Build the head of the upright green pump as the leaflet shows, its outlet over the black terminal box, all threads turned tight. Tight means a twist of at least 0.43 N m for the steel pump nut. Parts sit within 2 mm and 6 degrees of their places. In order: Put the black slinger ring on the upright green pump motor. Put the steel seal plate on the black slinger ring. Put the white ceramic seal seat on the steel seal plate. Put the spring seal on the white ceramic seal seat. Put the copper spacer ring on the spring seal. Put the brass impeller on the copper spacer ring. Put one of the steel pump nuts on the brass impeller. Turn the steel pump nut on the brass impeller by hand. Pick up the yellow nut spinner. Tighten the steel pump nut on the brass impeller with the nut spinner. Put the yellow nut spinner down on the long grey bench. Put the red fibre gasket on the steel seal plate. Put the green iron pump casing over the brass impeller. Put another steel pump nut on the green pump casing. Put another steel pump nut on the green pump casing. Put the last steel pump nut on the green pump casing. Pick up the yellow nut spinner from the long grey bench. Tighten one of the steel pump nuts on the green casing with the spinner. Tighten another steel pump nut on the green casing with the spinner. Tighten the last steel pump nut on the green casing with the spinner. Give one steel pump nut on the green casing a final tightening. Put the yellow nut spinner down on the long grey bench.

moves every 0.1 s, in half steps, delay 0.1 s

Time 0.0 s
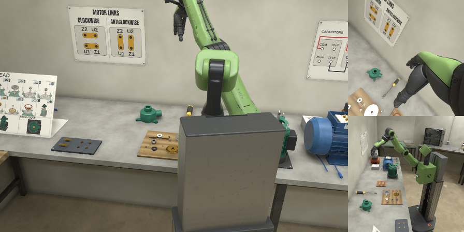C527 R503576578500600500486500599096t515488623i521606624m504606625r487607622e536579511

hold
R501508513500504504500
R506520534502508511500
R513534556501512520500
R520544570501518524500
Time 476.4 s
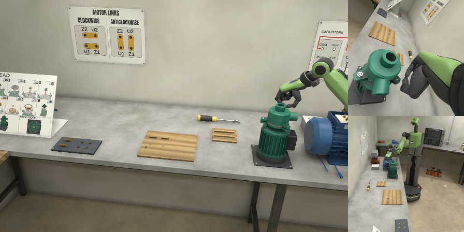C527 R618642541503600504417500556001t519534607i519555608m507545562r489543556e690630492

R493506495492506499500
R488514493484514498500
R489518496485514499500
R493518497492510499500
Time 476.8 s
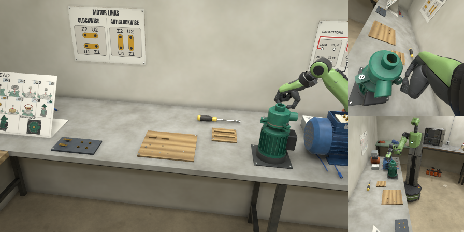C527 R616643540504600497420505560001t519534607i519555608m507545562r489543556e688628492

R497518497496504500500
R499514497t499506497i501495497
hold
R500502500500500500500
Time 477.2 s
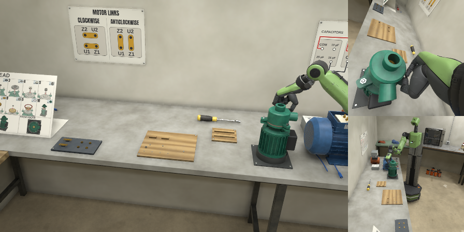C527 R616646539504600494422507562001t518534607i519555608m507545562r489543556e688629492

hold
hold
R499500502
R499502502
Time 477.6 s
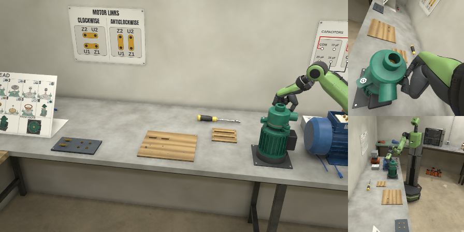C527 R616647539504600494422507562001t517534607i519555608m507545562r489543556e688629492

R497504501
R500504500
R500504500
R500504500
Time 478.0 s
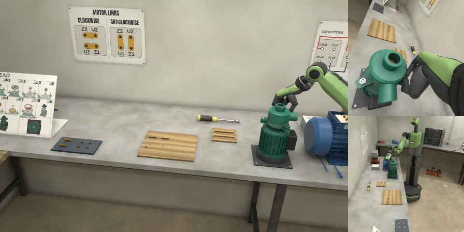C527 R616647539504600494422507562001t517534607i519555608m507545562r489543556e688629492

R500506500
hold
R500504500
R500502500
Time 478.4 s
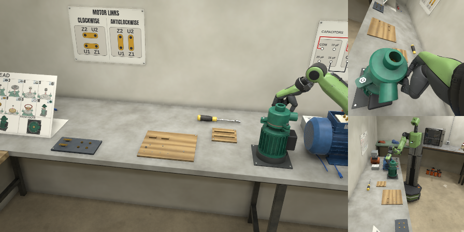C527 R616649539504600494422507562001t517534607i519555608m507545562r489543556e689629492

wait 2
Rt501503499i501498499
Rt500500501i500499500
Rt500498500i500502500
Rt500497500i499503500
Rt500495500i499505500
Ri499507500m500499503r500499502
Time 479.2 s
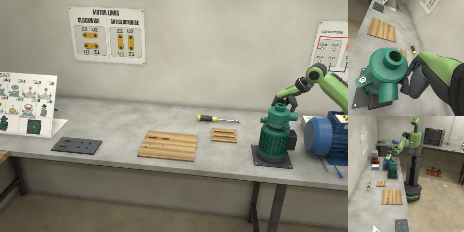C527 R616649539504600494422507562004t517532607i518557608m507545562r489543556e689629491

Rt500499500m500499506r501498506
Rm500500507r501497507
Rm500500506r501499506
Rt500501500m500500505r500500504
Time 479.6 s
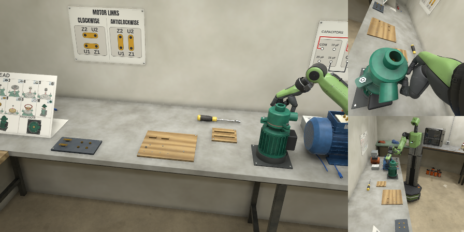C527 R616649539504600494422507562009t517530607i518563608m507544570r490540563e689629491

Rm500499504r500500503
Rm500500502
Rm500500502
R500484500t500498500i500502500
R500458500
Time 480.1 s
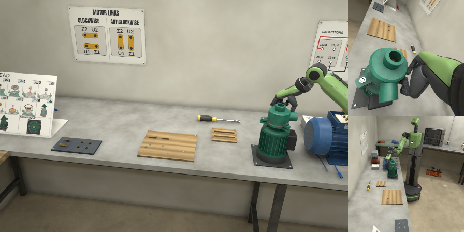C527 R616649539504600494422507562008t517531607i518563608m507544573r490540566e689629491

R504444506502506505500
R515452512503514514500
R525470518507520522500
R531486520508524524500
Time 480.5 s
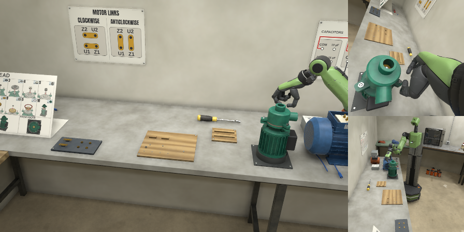C527 R617640541499600495425502566010t517529607i518565608m507544574r490540566e688628493

R531494518506524528500
R534494513508522529500
R538490508509520531500
R542484503509520531500
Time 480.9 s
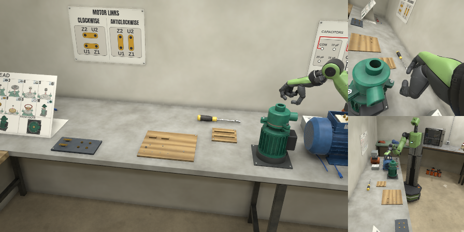C527 R622637544479598502438485577011t517529607i518565608m507544574r490540566e698636492

R542478497509518533500
R542472490509514533500
R543468482508512535500
R546462475508510535500
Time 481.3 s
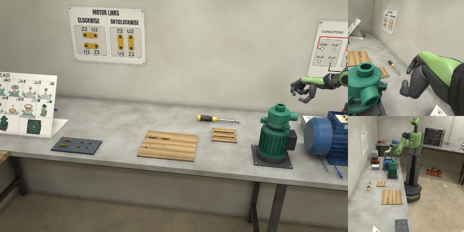C527 R630632545457590512454467583011t517529607i518565608m507544574r490540566e711645490

R547460467508506535500
R545458460506502534500
R534466466504500527500
R515482482501500513500
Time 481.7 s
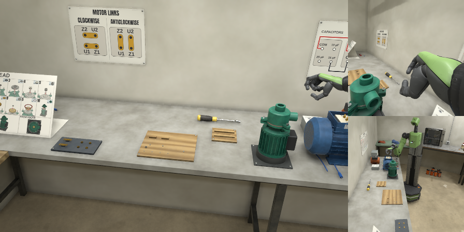C527 R639623538437575519469453582011t517529607i518565608m507544574r490540566e726651487

hold
hold
hold
hold
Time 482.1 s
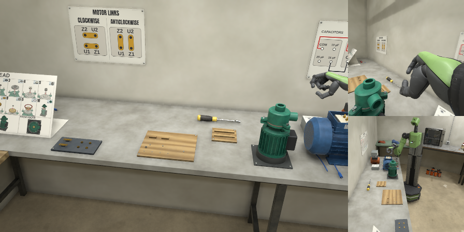C527 R641621536432571520472450582011t517529607i518565608m507544574r490540566e730652486

hold
B500500506
B500500516
B500500529
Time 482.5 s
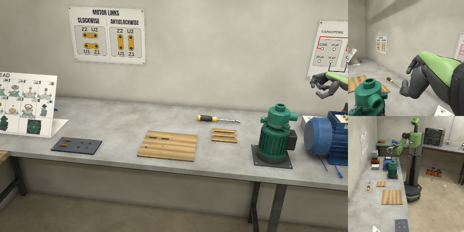C527 R641621536432571519471450582011t517529607i518565608m507544574r490540566e729652486

R496500499 B500500540
B500500551
B500500560
R499500497 B500500568
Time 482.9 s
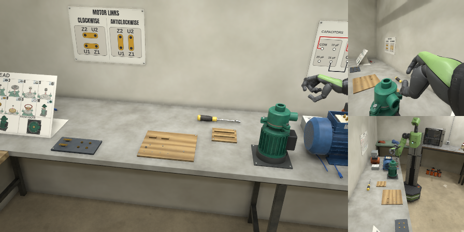C527 R627621525431571512463450578011t517529607i518565608m507544574r490540566e720652485

B500500573
B500500578
B500500580
B500500582
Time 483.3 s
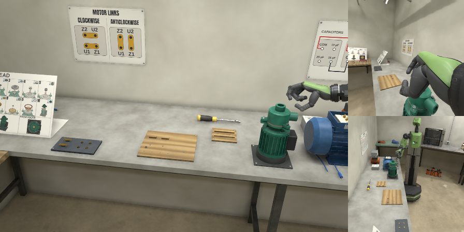C527 R605621501430571497447451569011t517529607i518565608m507544574r490540566e705652481

B500500581
B500500579
B500500574
B500500567
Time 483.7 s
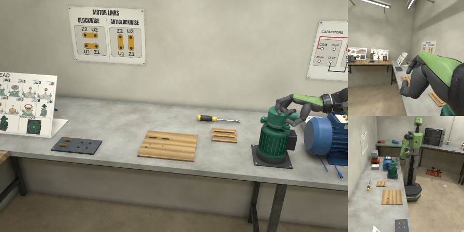C527 R587621469432571481432451555011t517529607i518565608m507544574r490540566e688652473

B500500559
B500500550
B500500539
R500500500 B500500528
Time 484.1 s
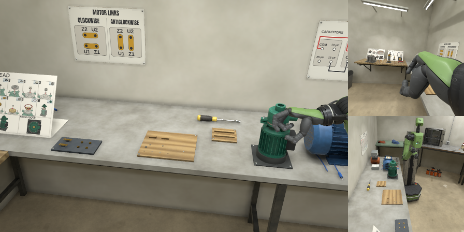C527 R578621443437571469424451542011t517529607i518565608m507544574r490540566e678652465

R501500503 B500500517
B501500506
R501500503 B504500500
B510500499
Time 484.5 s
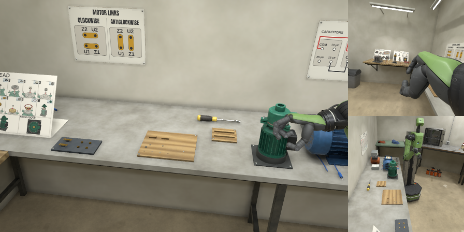C527 R577621435439571466422450537011t517529607i518565608m507544574r490540566e674652462

B516500499
B523500499
B528500500
B534500500
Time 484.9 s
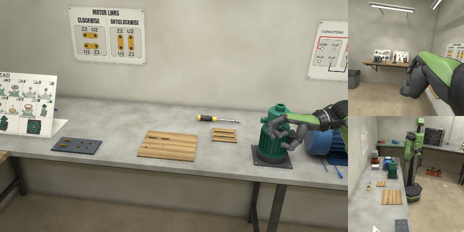C527 R571621434438571466422450538011t517529607i518565608m507544574r490540566e669652461

B539500500
B545500500
B550500500
B554500500
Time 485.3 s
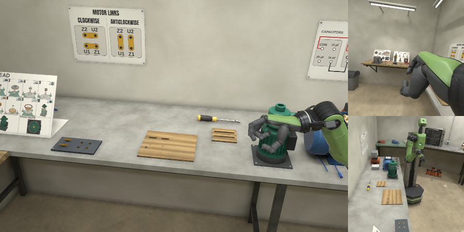C527 R555621431438571466422450538011t517529607i518565608m507544574r490540566e653652459

B558500500
B562500500
B566500500
B569500499
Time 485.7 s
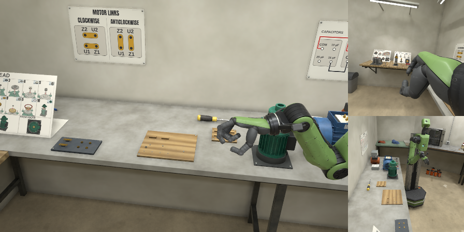C527 R532621427438571466422450538011t517529607i518565608m507544574r490540566e629652454

B571500499
B573500500
B574500500
B576500500
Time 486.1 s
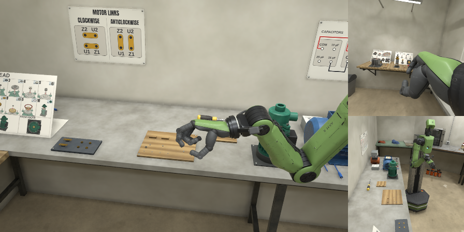C527 R502621422438571466422450538011t517529607i518565608m507544574r490540566e600652449

B577500500
B577500500
B577500500
B576500499
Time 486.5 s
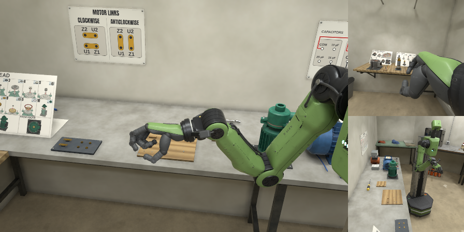C527 R467621416439571466422450538011t517529607i518565608m507544574r490540566e561652442

B574500500
B572500500
B570500500
B568500499
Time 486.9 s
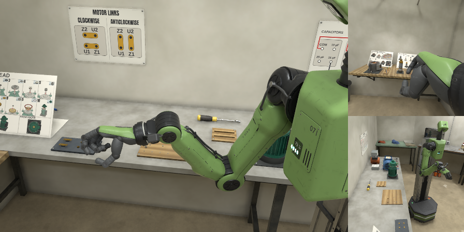C527 R440621411439571466422450538011t517529607i518565608m507544574r490540566e538652438

B564500500
B561500500
B556500500
B552500500
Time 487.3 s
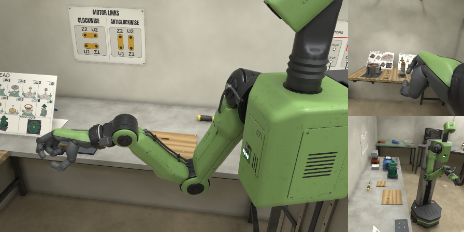C527 R413621407439571466422451538011t517529607i518565608m507544574r490540566e511652434

B547500500
B543500500
B538500500
B532500500
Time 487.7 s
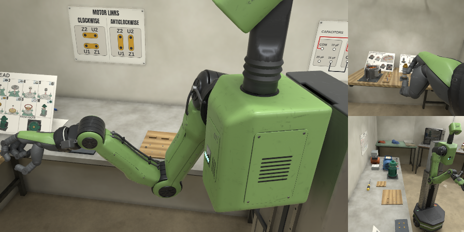C527 R391621403439571466422450538011t517529607i518565608m507544574r490540566e487652430

B525500500
B519500500
B514500500
B508500500
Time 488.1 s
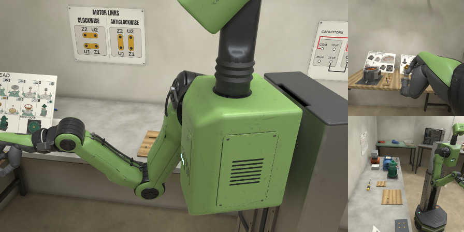C527 R382621401439571466422451538011t517529607i518565608m507544574r490540566e480652428

B503500498
B500500491
B499500479
B499500467
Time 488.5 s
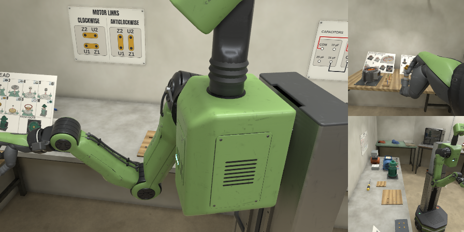C527 R380621402438571467422450539011t517529607i518565608m507544574r490540566e478652429

R501500503 B500500456
B501500447
B500500438
B500500431
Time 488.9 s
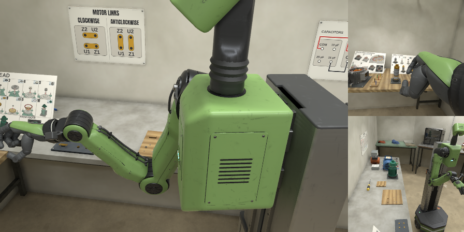C527 R385621421435571474427450548011t517529607i518565608m507544574r490540566e485652435

R502498501 B500500425
B500500421
R499500502 B500500419
B500500418
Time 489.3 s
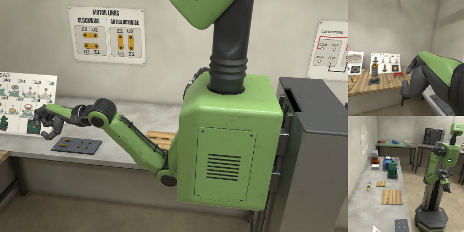C527 R398621451431571489439450562011t517529607i518565608m507544574r490540566e499652444

R502500501 B500500419
B500500421
B500500425
B500500431
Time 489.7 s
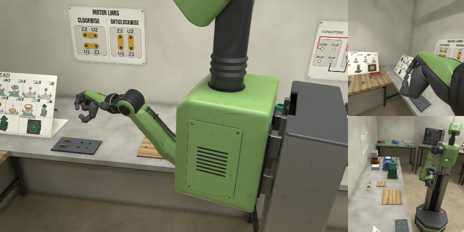C527 R420621481430571505455450574011t517529607i518565608m507544574r490540566e517652450

B500500440
B500500448
R498500499 B500500457
B500500468
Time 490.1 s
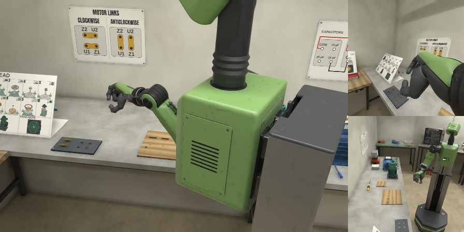C527 R441621500432571518470450581011t517529607i518565608m507544574r490540566e531652452

R498498499 B500500480
B500500491
R496500499
hold
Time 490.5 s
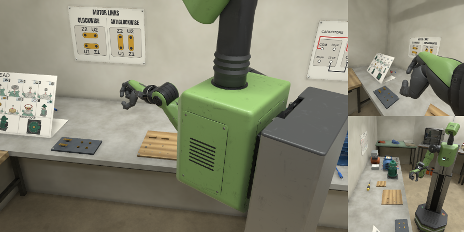C527 R450621506433571522475450583011t517529607i518565608m507544574r490540566e536652452

hold
hold
R498520516497502492500
R498542533494504483500
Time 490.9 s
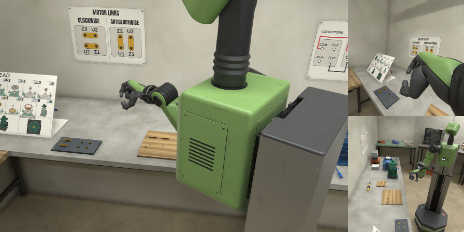C527 R449621505433571522475450583011t517529607i518565608m507544574r490540566e535652451

R500562551492506476500
R505574560490508470500
R512580563488510470500
R519580563487510467500
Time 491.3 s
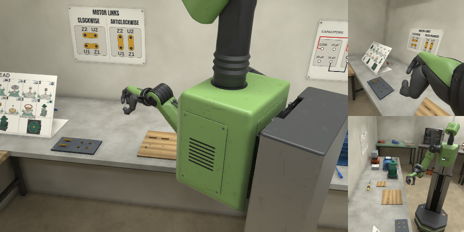C527 R449633515447582521471459587011t517529607i518565608m507544574r490540566e534650455

R523578562487510467500
R530576561487510467500
R538576557486510469500
R544572553484510468500
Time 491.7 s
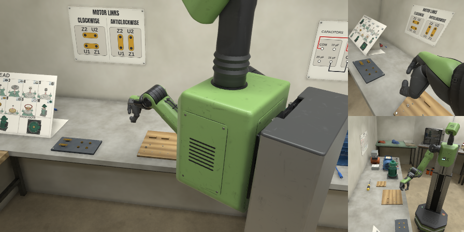C527 R455651527469594515470475592011t517529607i518565608m507544574r490540566e533646461

R550572549484510468500
R550570547484510470500
R548576538486508475500
R539576528490504481500
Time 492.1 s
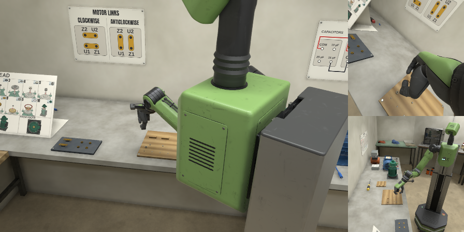C527 R465666537491599505473493596011t517529607i518565608m507544574r490540566e532642467

R525572514495498490500
R509556504500496496500
R503532499
hold
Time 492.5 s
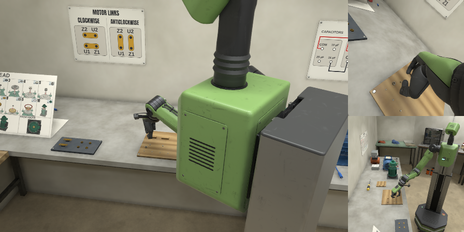C527 R471681541500600500473500596011t517529607i518565608m507544574r490540566e532642467

R500500500500500500500
hold
R498502499
R491520495500494500500
R485540488500490500500
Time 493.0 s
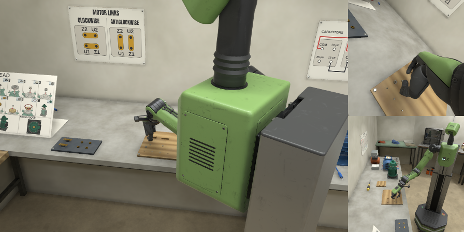C527 R470684540500600500471500596011t517529607i518565608m507544574r490540566e532643467

R485548488500490500500
R490544492500492500500
R495536496500494500500
R499528497
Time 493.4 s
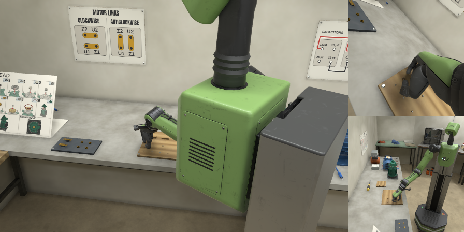C527 R468692539500600500465500594011t517529607i518565608m507544574r490540566e530644465

R498514499
hold
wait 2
Rt500505499i500495500
R501502498
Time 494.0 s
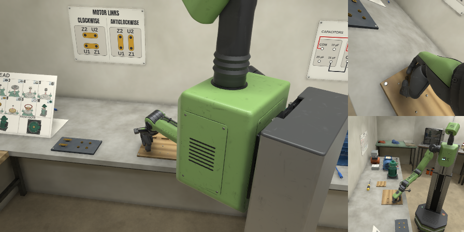C527 R468695538500600500464500593010t517529607i518565608m507544574r490540566e530644464

Ri500495500
Rt500502500i500495500
R500502500
Rt500501500i500495500
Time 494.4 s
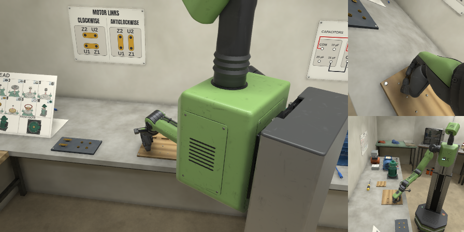C527 R468695538500600500464500593003t517534606i518559608m507544574r490540566e530644464

Rt500502500i500496500
Rt500503500i500496500
Rt500500499i500499499m500500499
Rt501502498i501497498m500500497r500501498
